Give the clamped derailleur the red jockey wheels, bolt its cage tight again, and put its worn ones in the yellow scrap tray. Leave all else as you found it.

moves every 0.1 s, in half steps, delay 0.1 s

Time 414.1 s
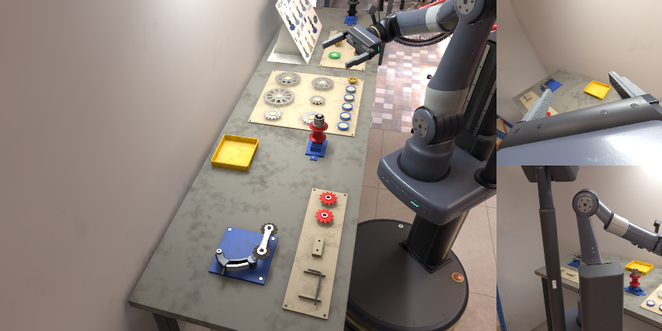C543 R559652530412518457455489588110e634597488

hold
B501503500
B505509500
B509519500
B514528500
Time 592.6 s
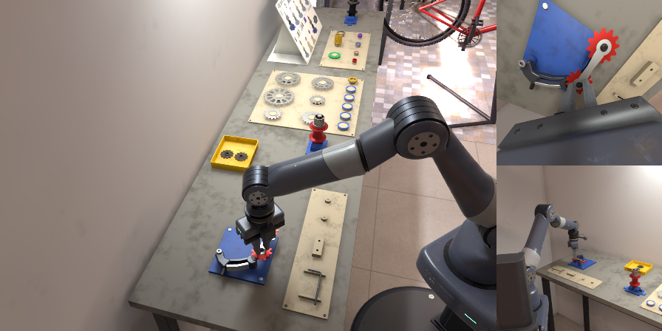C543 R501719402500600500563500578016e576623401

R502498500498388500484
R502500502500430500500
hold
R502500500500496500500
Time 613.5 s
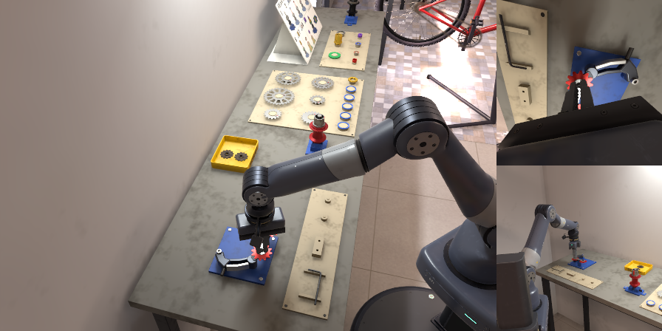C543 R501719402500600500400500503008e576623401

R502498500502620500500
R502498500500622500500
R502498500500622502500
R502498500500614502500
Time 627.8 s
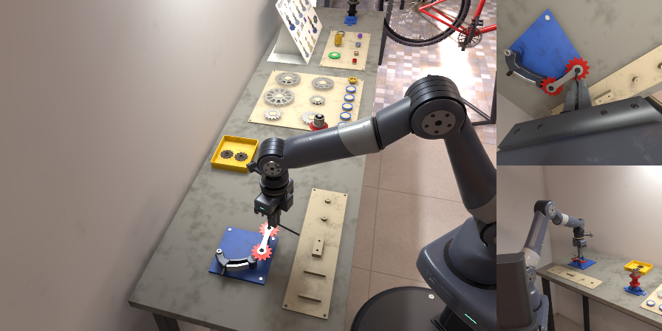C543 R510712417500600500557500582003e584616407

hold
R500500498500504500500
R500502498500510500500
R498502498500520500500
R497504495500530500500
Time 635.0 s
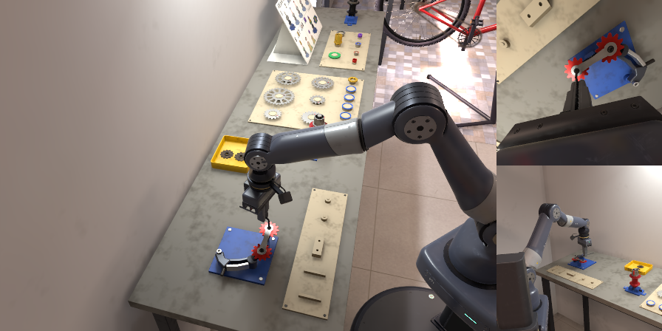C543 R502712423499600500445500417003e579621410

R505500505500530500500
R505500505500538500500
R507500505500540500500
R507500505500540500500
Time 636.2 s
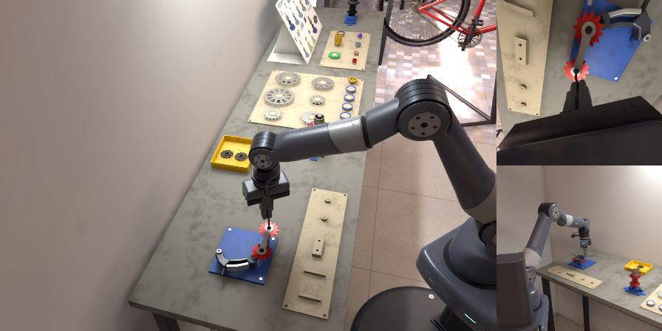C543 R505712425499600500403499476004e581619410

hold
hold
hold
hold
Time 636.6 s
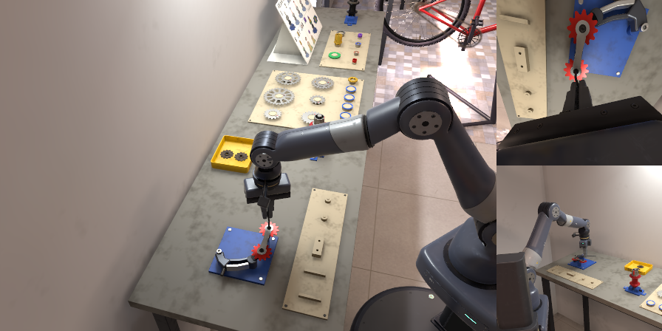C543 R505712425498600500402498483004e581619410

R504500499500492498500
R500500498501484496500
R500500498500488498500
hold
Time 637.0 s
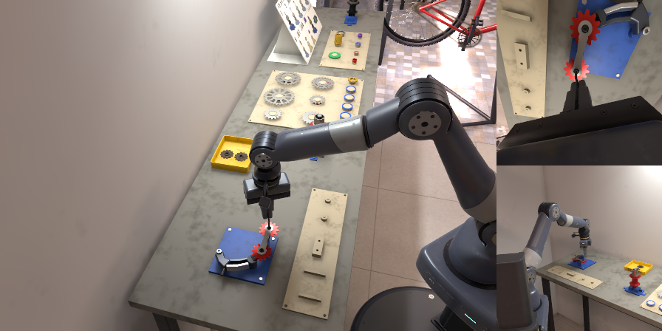C543 R505712425500600501403500475003e580620410

hold
R500498500500494500500
R500498500500488500500
hold
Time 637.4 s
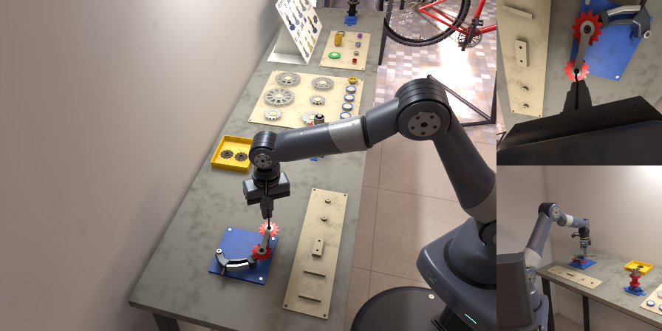C543 R505712425499600500404500471003e580620410

R502496500
R500494500500498500500
R500494500500494500500
R500496500500496500500
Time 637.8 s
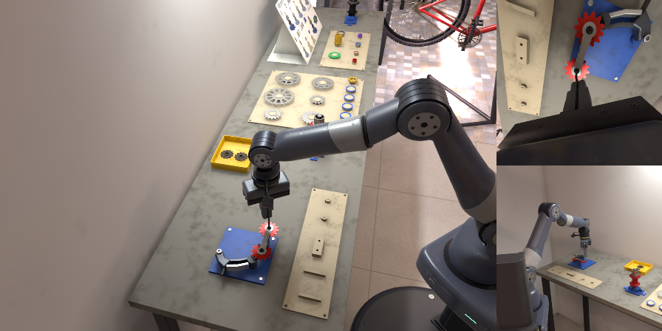C543 R504712425499600500405500468003e580620410

R502496500500502500500
hold
hold
hold
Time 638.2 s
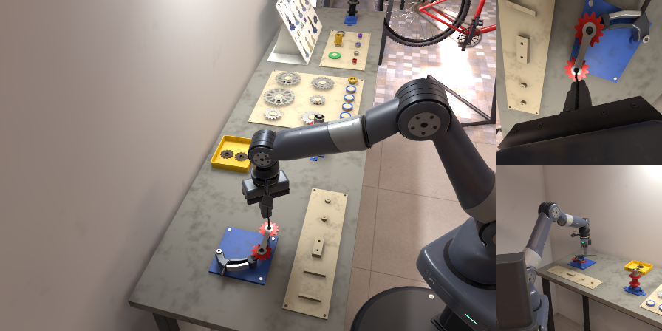C543 R504711425499600500405500468003e580620410

R502494500
R502488498500498500500
R501480496500484500500
R501478494500464500500
R501484490500436500500
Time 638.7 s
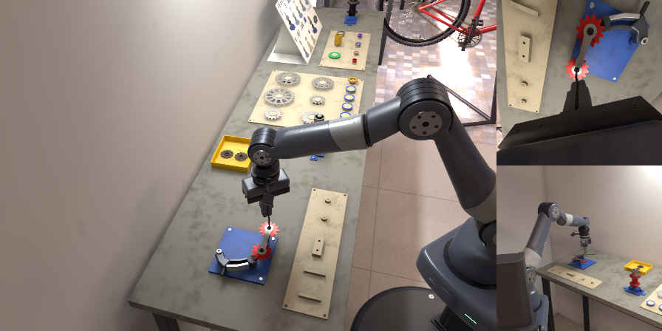C543 R504709425500600500408500460003e581619410

R502492484500414498500
R502498482500402498500
R502500482500400498500
R502500482498400500500
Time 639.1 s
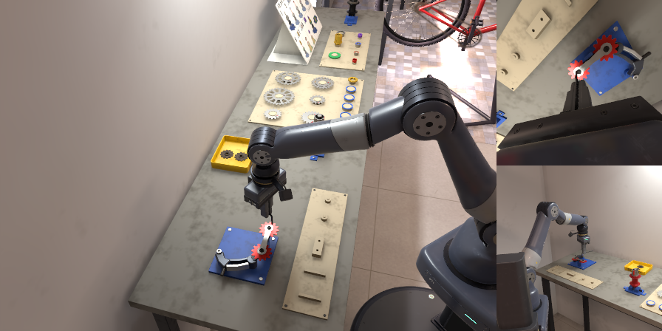C543 R504707422500600501450500413003e582618408

R502500482498400500500
R502500484500400498500
R500498482500398498500
R500498482498398500500
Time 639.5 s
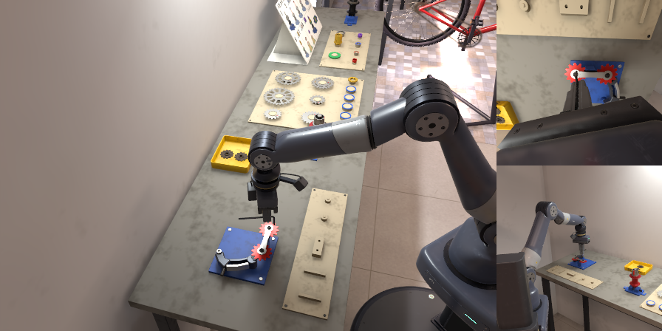C543 R504708417500600500532500405003e582618407

R502500482498398500500
R502500484500398500500
R502500484500400500500
R502498482500398500500
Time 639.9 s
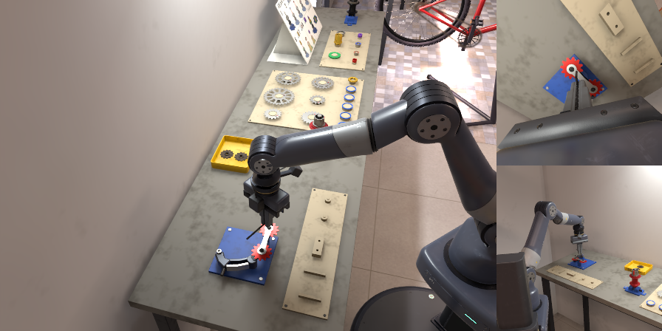C543 R504708414500600500584500445003e582618405

R502498482500400500500
R500498482500398500500
R500500484498400498500
R502500484498400498500
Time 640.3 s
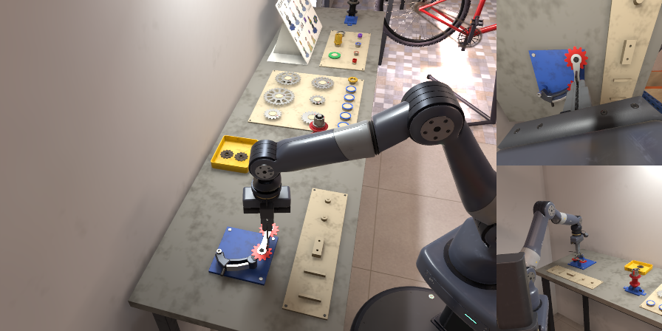C543 R505708410500600500596500527003e582617404

R502500482500402500500
R502498484500412500500
R502498488498426500500
R501498492498446500500
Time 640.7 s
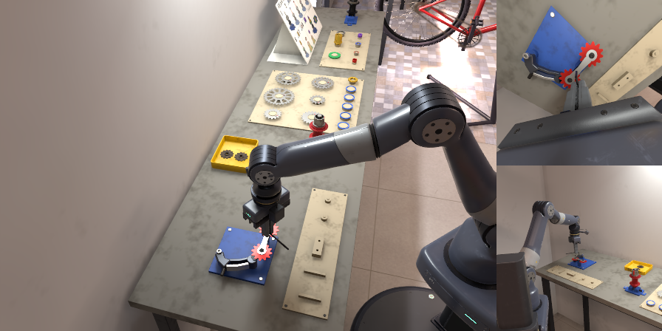C543 R505708406500600500560500580003e582617402

R501498494500464500500
R503498496500480500500
hold
hold
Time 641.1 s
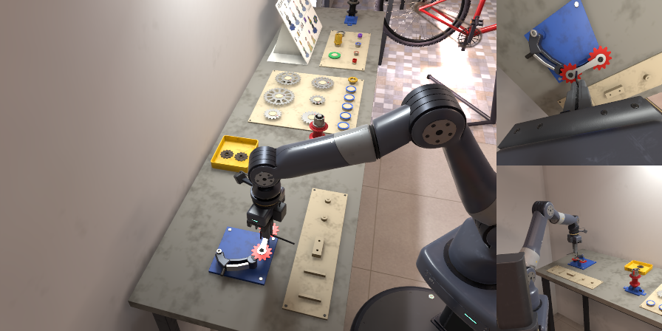C543 R505708405500600500546500589003e582617402

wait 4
R500500498
R501502494
R501502490
R502502488
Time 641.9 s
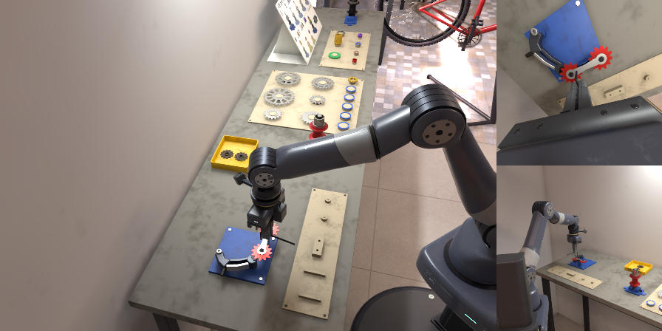C543 R505708404500600500546500589003e582617401

R502504488
R501504490
R501502490
R501502490
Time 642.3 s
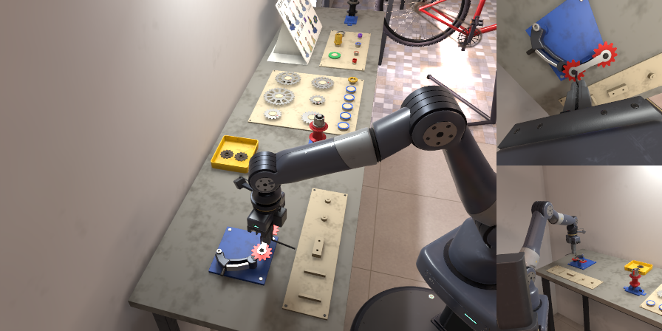C543 R505709402500600500546500589003e582618400

R503504490
R503506492
R503508496
R502510500
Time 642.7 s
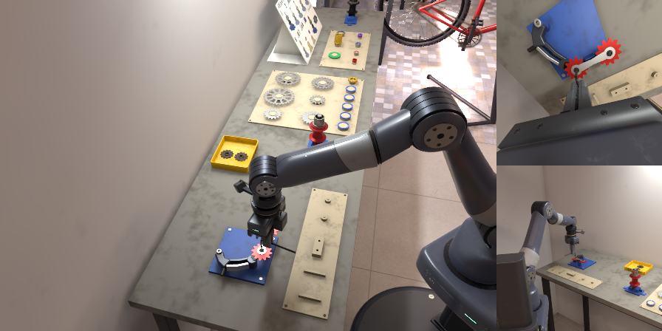C543 R505710400500600500546500589003e581618400

R502510502
R502510500
R502498500
hold
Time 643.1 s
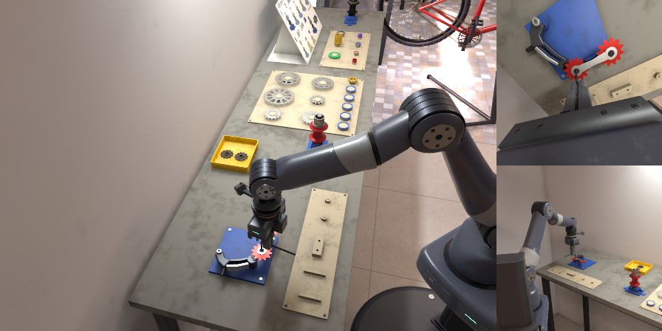C543 R505712400500600500546500589003e581618400

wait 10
R502500500
hold
hold
R500500498500502500500
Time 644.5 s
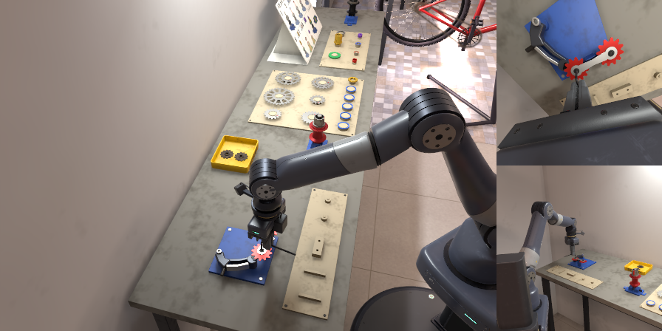C543 R505712400500600500546500589003e581618400

R500502498500508500500
R501502496500520500500
R499502496500532502500
R497502495500536500500
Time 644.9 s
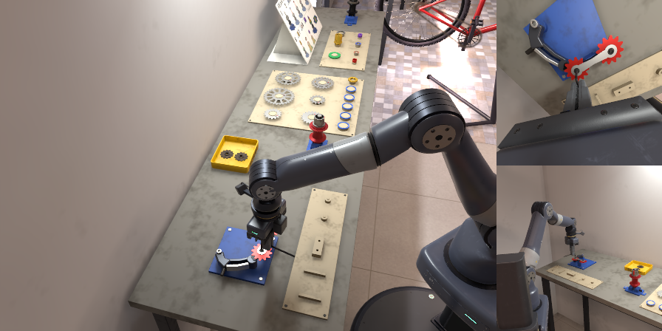C543 R505712400500600500555500584003e581618399

R497502495500536500500
R497502495500538500500
R496502497500538502500
R496502497500538500500
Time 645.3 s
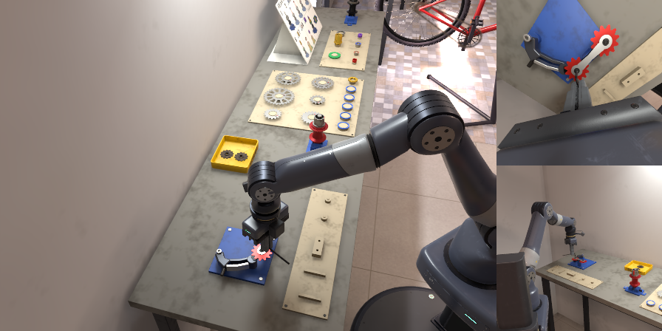C543 R504712399500600500576500565003e580619399

R496502497500538500500
R496500497500538500500
R496498497500538502500
R496498499500536502500
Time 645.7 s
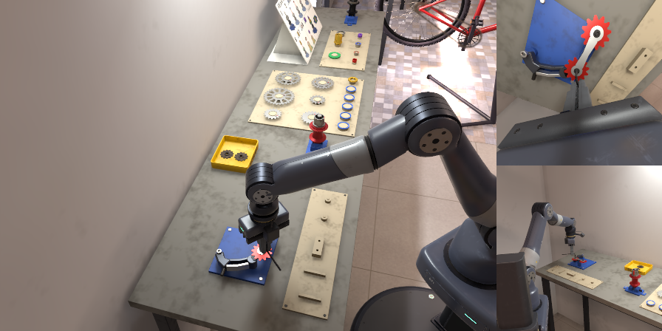C543 R503713398500600500591500541003e579620399

R496498499500534500500
R496498499500528500500
R498498500502520502500
R498498500502514502500
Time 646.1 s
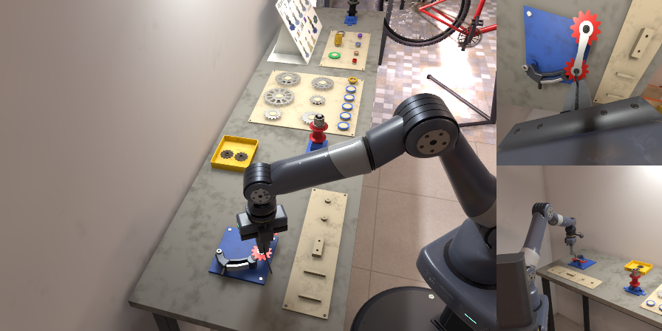C543 R502713398500600499598500520003e579620399

R498498500500512500500
R502498500500498500500
hold
hold
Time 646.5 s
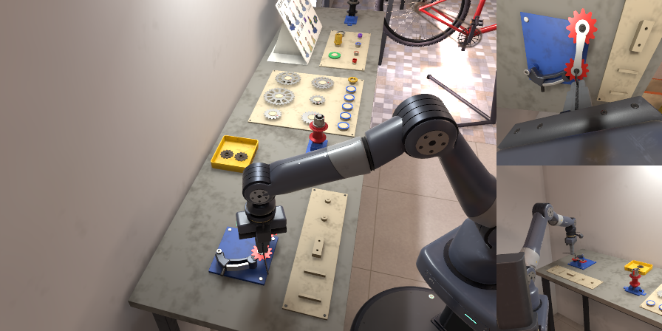C543 R501713398500600499598500518003e579620399

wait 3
R502500500
R502502500500504500500
R500504500500518500500
R496502499500532500500
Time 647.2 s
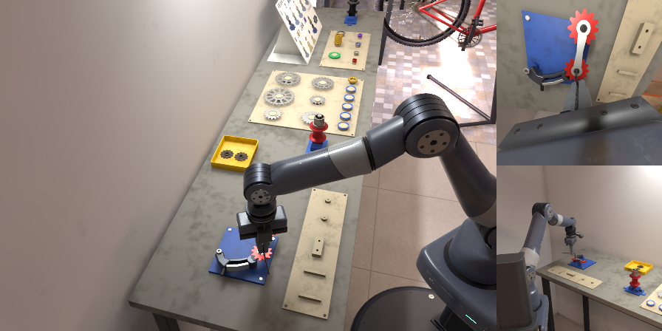C543 R501713398500600500599500513003e578620398

R494502499500540500500
R496502501500538500500
R498502502500528502500
R498502502500520502500
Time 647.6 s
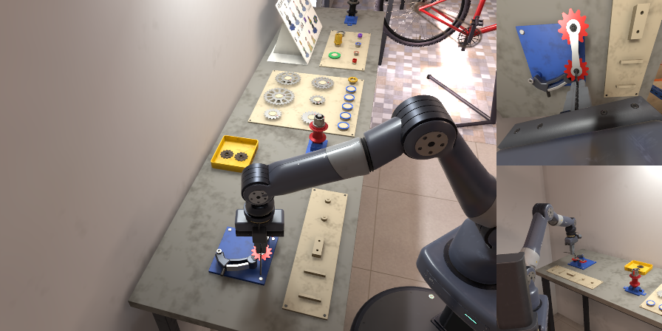C543 R500713398500600500600500490003e578621399

R498502500500516500500
R498502500500516500500
R500502500500516500500
R500500502500514500500
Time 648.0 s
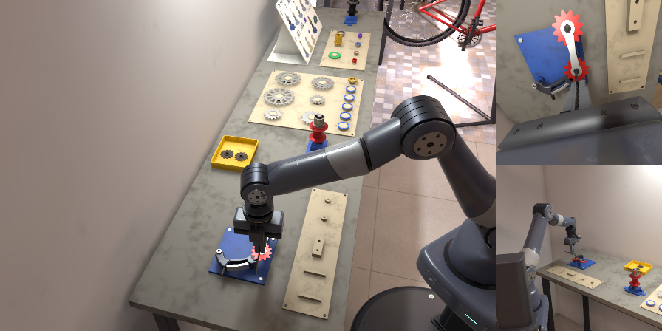C543 R500713398500600500598500480003e577621399

R500500502500514500500
R498502502500516500500
R498502502500516500500
R500502502502516500500
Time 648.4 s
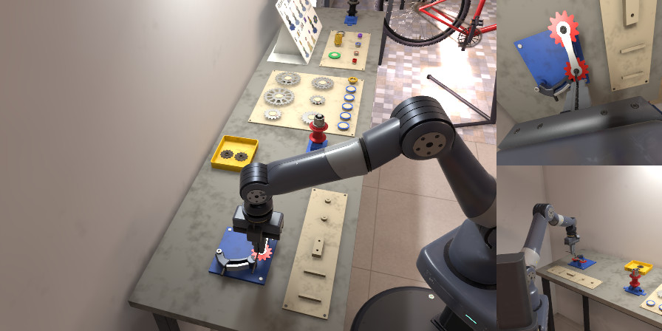C543 R499713398500600499596500471003e577622399

R500500502502516502500
R500502502500516500500
R500502502500516500500
R500502502500514500500
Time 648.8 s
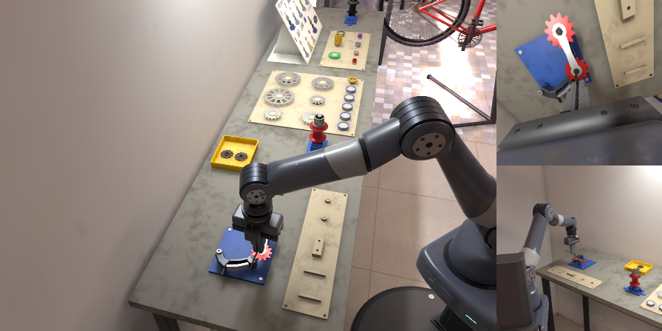C543 R499713398500600499592500461003e577622399

R500500502500514500500
R502498500500498500500
hold
hold
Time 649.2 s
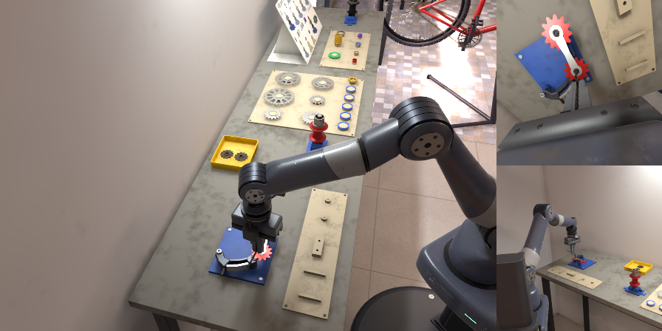C543 R499713398500600499591500460003e577622399

hold
hold
R500498502500516500500
R497498504502532500500
R495498503502540500500
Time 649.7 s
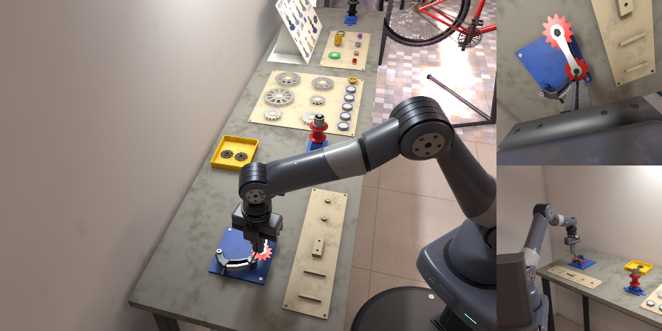C543 R499713398500600499589500454003e577622399

R495498505502542500500
R495498505500542500500
R495498505500542502500
R495500507502540502500
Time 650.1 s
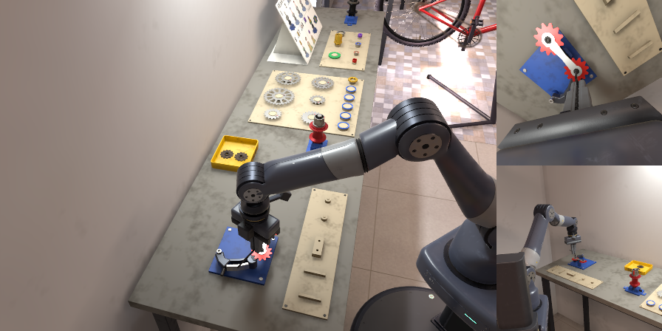C543 R497712399500600499570500428003e576623399

R497500508502540500500
R497500508502540500500
R497500510502542500500
R497500510502542500500
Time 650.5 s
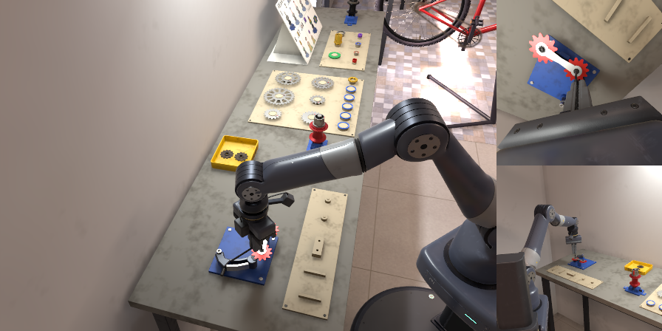C543 R497712400499600500548500412003e575623400

R499500510502538500500
R499500508502526500500
hold
hold
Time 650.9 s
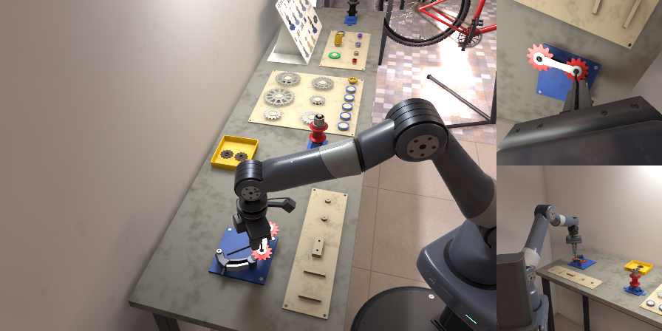C543 R496712401499600500533500405004e575624400

R502500502500494500500
R502500498500484500500
R502500498502488500500
hold
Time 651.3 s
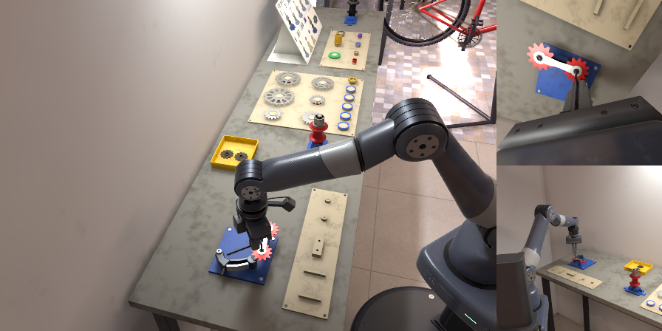C543 R496712400499600500540501408003e575623400

hold
R502498498500492500500
R502498498500486500500
hold
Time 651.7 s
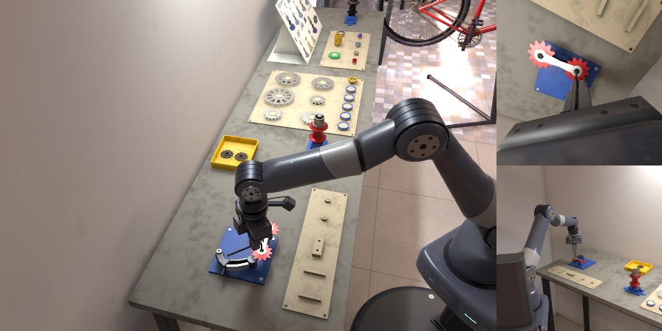C543 R496712400499600501544501410003e575623399

R502496500
R502494500498496500500
R502494498498492500500
R502496498500496500500
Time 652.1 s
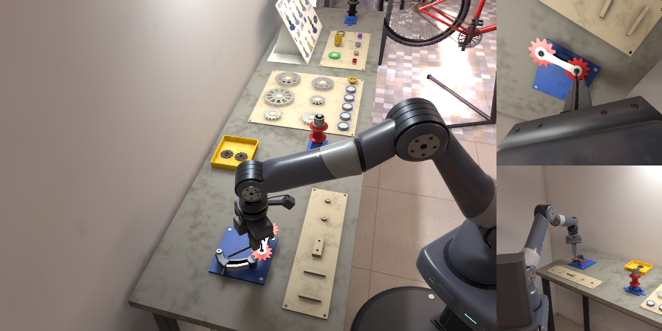C543 R496712400499600500548500412003e575623400

R502496500500502500500
hold
R502496502
hold
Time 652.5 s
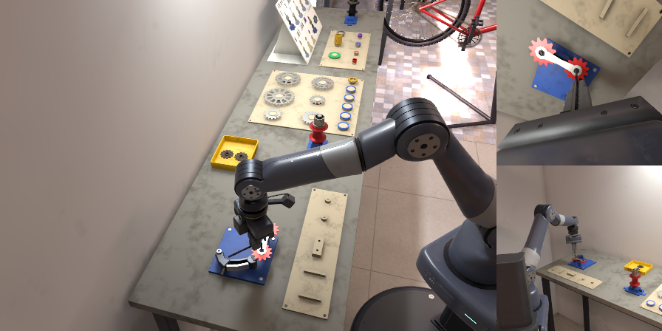C543 R497711400499600500548500412003e576623400

hold
R502494500
R502488500
R504470499500498502500
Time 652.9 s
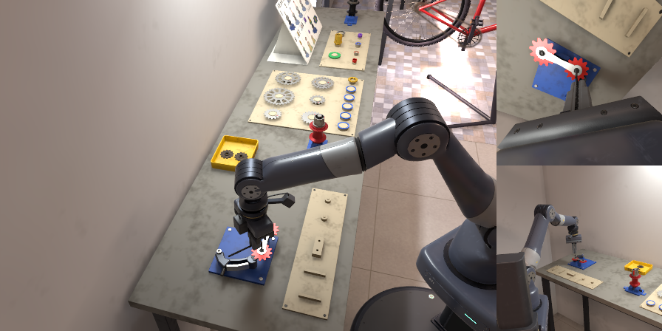C543 R497710400499600500548500412003e576623400

R513458496502492502500
R542472488505476509500
R571498480506458513500
R590512474510448517500
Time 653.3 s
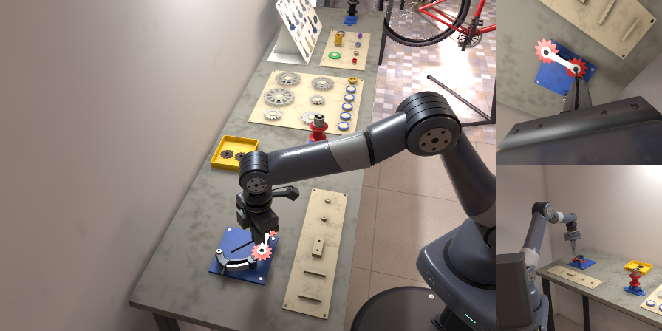C543 R505706398493600502562506422003e586614398

R591518472512448518500
R590520474514448516500
R590522474516448514500
R582526477518452519500
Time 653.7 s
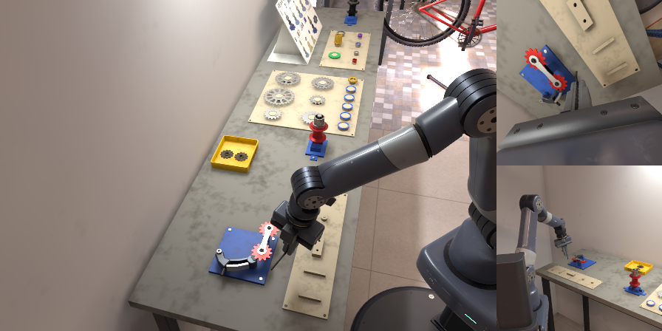C543 R522710392480598506583521449003e605604395

R567532481519460523500
R538538491517476526500
R508540499512492530500
R496534501509500525500
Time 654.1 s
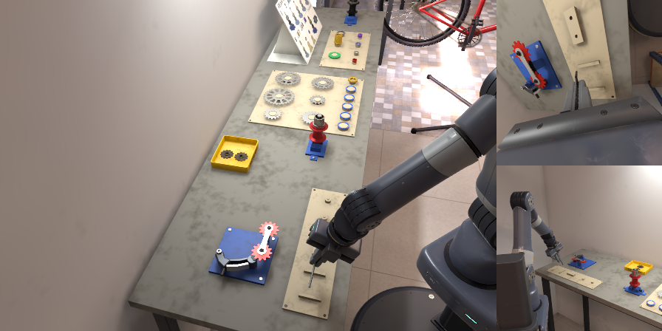C543 R533718390458590513586544474003e611602393

R496526497504498519500
R498512498501498510500
hold
hold
